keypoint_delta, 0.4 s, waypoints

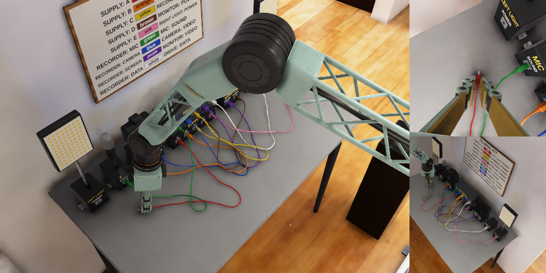R -257 1139 727, -17 98 -3, -17 0 99, 12. Base. Camera 1168, -3 74 67, 100 4 0

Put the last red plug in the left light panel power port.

R491478497496501514501501491 B500500500
